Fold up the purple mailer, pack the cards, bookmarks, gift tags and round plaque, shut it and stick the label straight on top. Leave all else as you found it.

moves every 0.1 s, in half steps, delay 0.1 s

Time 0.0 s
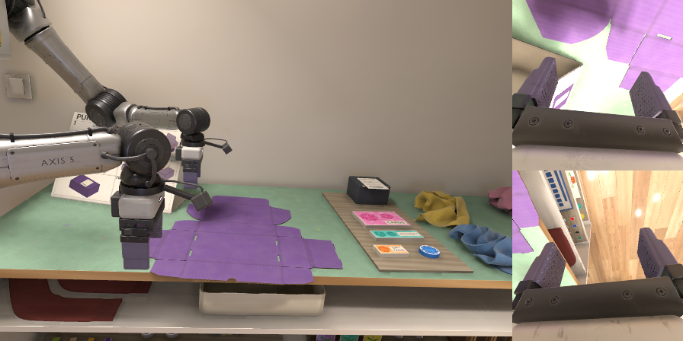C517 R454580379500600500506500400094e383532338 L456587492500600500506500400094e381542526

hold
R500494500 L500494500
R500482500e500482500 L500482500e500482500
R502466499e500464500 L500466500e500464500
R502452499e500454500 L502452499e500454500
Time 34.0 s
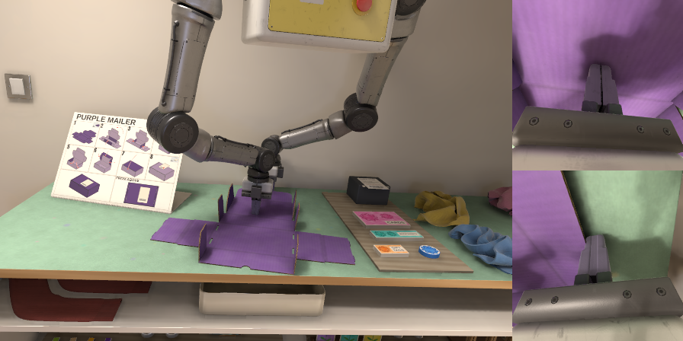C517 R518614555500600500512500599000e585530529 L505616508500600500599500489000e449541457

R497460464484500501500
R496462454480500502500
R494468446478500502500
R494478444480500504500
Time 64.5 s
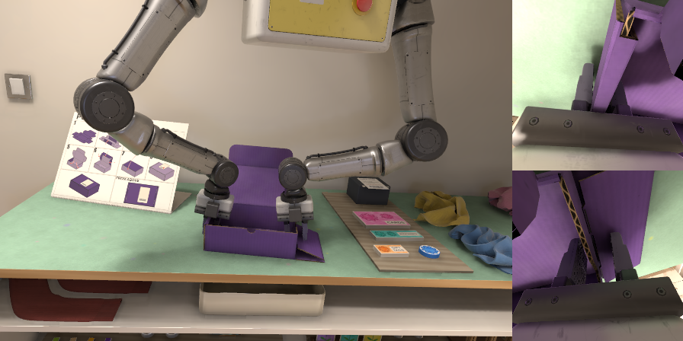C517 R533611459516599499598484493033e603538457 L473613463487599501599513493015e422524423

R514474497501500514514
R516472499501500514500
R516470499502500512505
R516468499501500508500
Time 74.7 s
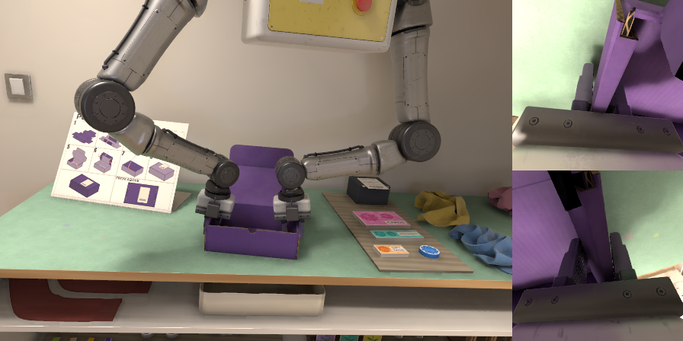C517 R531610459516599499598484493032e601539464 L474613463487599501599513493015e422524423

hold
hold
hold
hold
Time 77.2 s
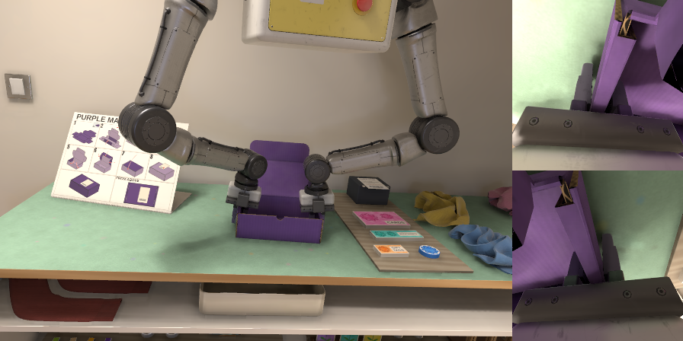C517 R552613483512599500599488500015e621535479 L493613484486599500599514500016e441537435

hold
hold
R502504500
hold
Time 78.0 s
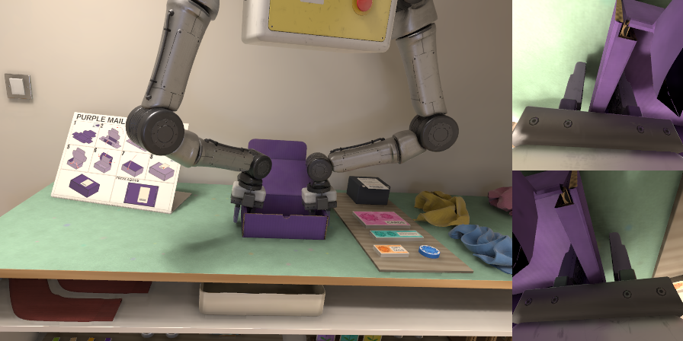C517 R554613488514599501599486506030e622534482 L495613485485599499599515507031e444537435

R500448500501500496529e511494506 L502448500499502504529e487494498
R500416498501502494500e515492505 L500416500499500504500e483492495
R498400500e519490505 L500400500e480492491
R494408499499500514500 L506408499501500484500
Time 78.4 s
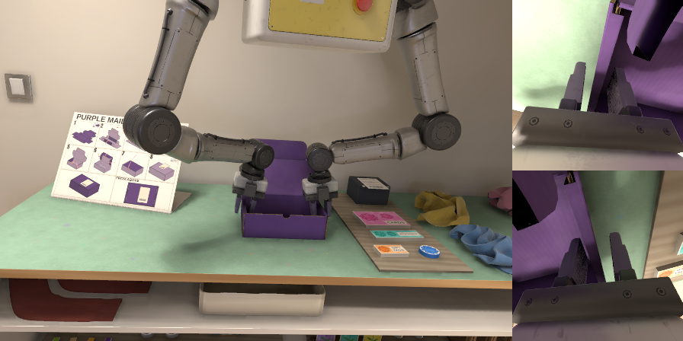C517 R554603488516599501598484506036e625533483 L495603485483599499598517506031e442537434

R492430499498500531500 L508430501502502467500
R494460499498500525500 L506460499502500475500
R496486499500500510500 L502486500500500490500
hold
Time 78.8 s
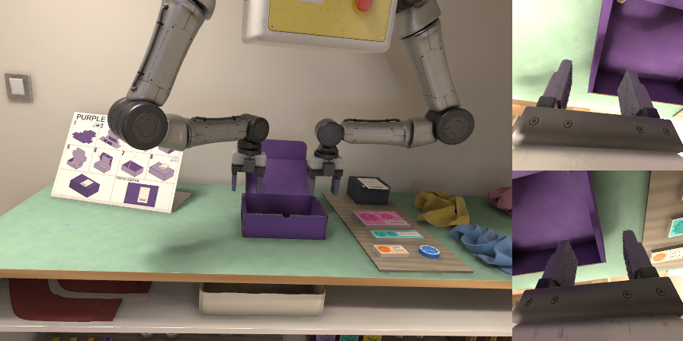C517 R553587488502600500600498506059e633529483 L496587485498600500600502506060e436534431

hold
hold
hold
B500499496
B499496486
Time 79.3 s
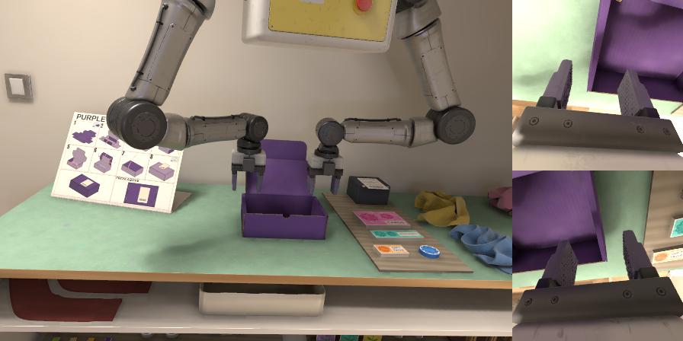C517 R553587488501600500600499506059e633528483 L496587485499600500600501506060e435534431

B498491471
B498487457
B498483444
B498480435
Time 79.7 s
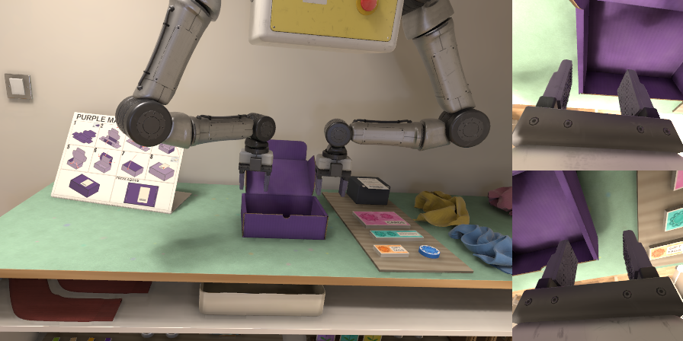C517 R560587486501600500600499496059e638528475 L503587488499600500600501496060e437534439

B499478429
B500478428
B501479429
B502481434
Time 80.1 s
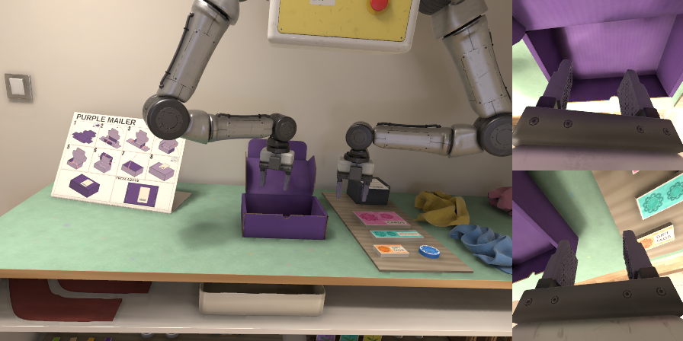C517 R574587480501600500597499475059e648528454 L520587494499600500597501475060e444534459

B503483442
B503486453
B503490467
B502495482
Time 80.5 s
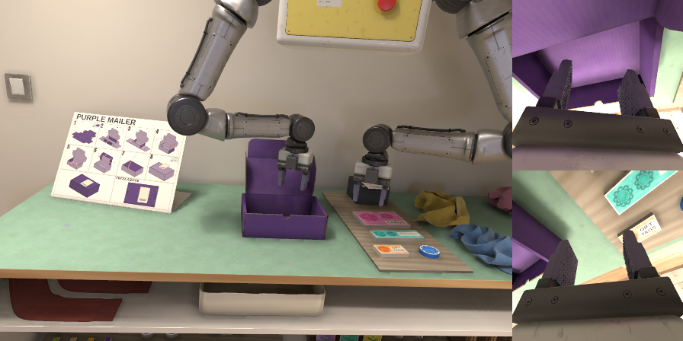C517 R584587475501600500592499461059e653528436 L532587497499600500592501461060e453534476

hold
hold
hold
hold
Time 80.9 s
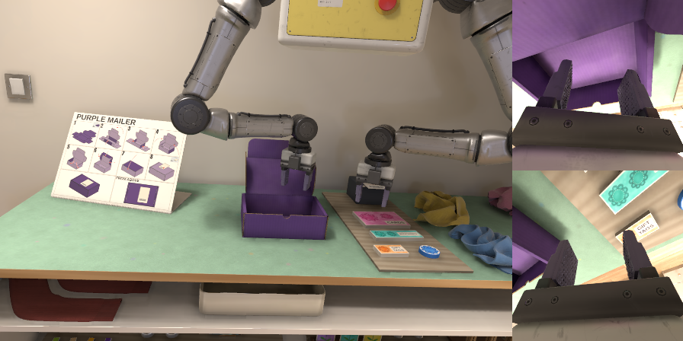C517 R585587474501600499591499458059e654528432 L534587498499600500591501458060e455534479

hold
R529502518499492496534 L518502501501492504534
R560506537498484491500 L540506502502484509500
R592508554498476488500 L567508503502476512500
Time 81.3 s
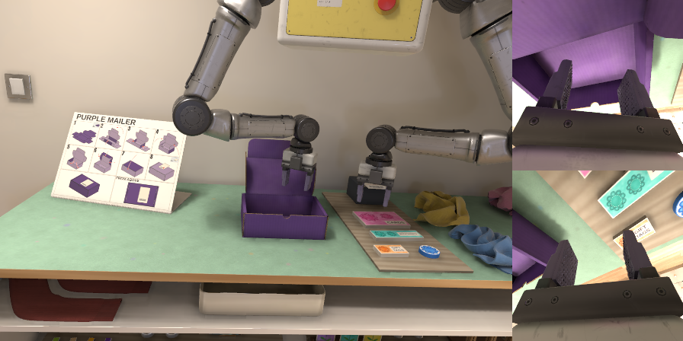C517 R589587477503600499592497462059e655528434 L536588498497600501592503462060e457534479

R605510562497470487500 L574510503501470514500
R612510567498468484500 L582512504502466516500
R613508568498468484500 L587512503504464517500
R610508568498468484500e553460547 L587512503504464517500
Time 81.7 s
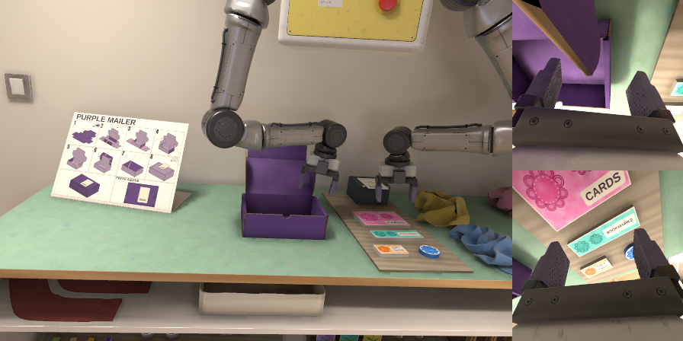C517 R611590490514599499598486483087e667522443 L552590499486599500598514484089e477541475

R612510567498470484500 L584514502504466517500
R609516566498468484500 L574526503502468516500e603498504
R601524560498470484500 L558538499503474513500
R568542543500480490500 L534544501501486507500
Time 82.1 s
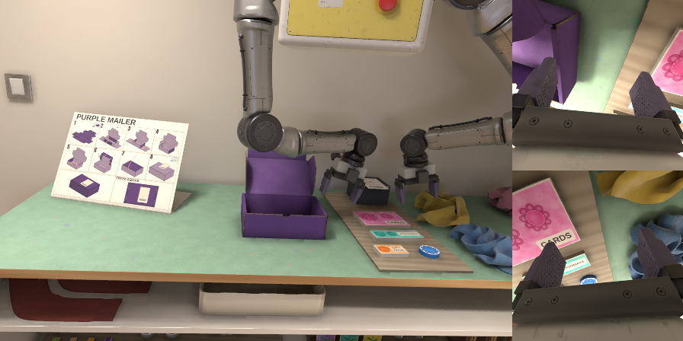C517 R635593504525597502596475507093e677514452 L569595499474596497596526509094e502542474

R533554522499492496500 L513542500
R508540507 L500526500
R501514502 L500510500502500499500
hold
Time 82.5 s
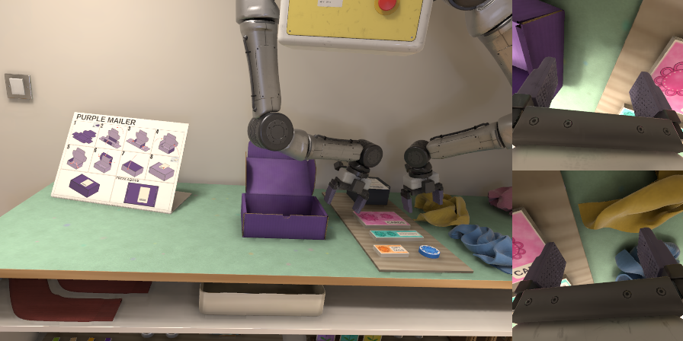C517 R642601509528596503595472513093e676514455 L572602499472596496595529512094e510541475

hold
hold
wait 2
R497500500
hold
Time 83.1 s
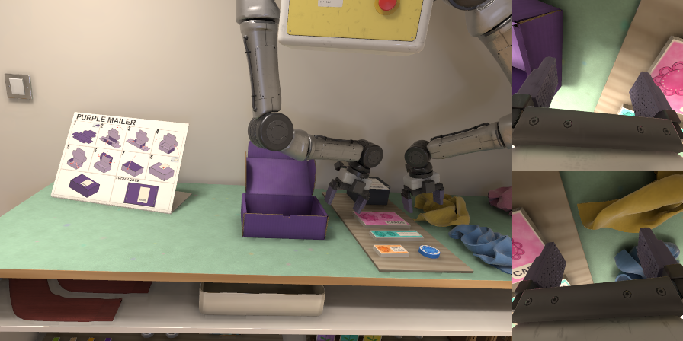C517 R643601509528596503595471513093e676514455 L573602499472596497595528512094e510541475

hold
hold
R499516498 L500516500
R499534498 L503532500
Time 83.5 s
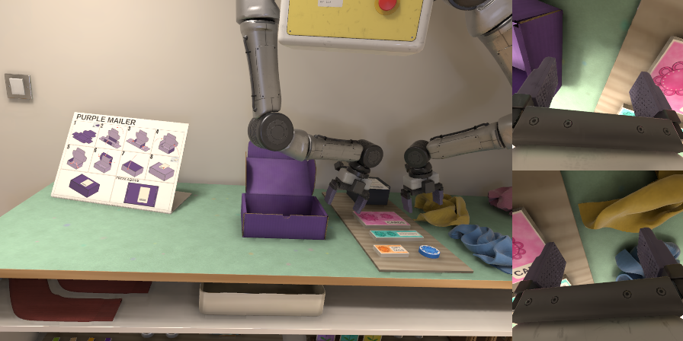C517 R642601509528596503595471513093e676515455 L573602499472596497595528512094e510541475

R498542497 L504540499
R498536497 L506536501
R493522498 L508522501
R489508499 L513508500
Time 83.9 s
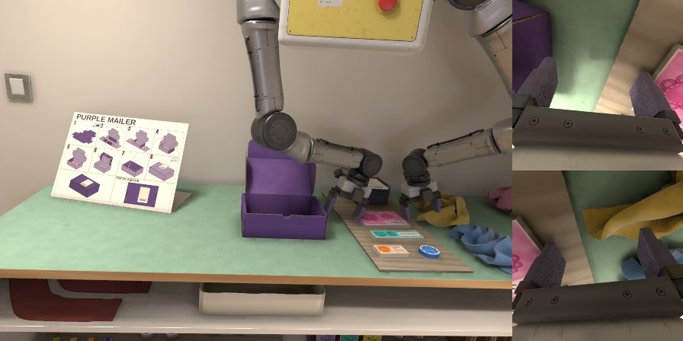C517 R642609508528596503595471513093e672518456 L573610499472596497595528512094e512541476

R489500499 L514500502
R493494498 L516496500
R494472499 L510474500
R492448499 L506448501
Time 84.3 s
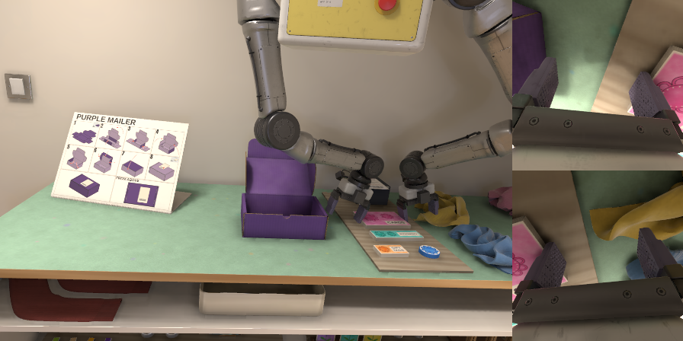C517 R640610508529596503595471513093e671519456 L575610499472596497595529512093e514541477

R493430501e530470496 L506428501
R494422499e534466498 L508418501
R493424501 L508422501
R493436501 L506434501e497502500
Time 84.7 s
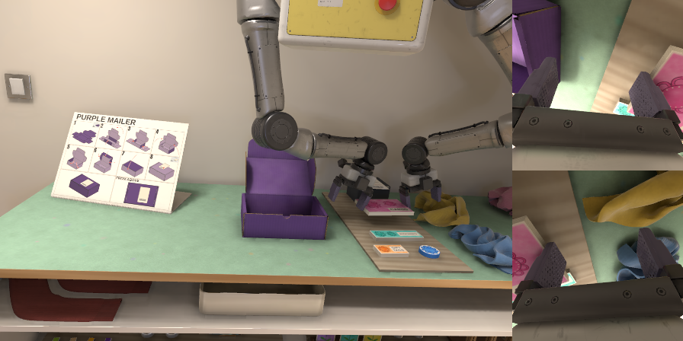C517 R640596508529596503595470512092e677513455 L575597499471596497595529513093e512541474

R493460501 L503458500
hold
hold
hold
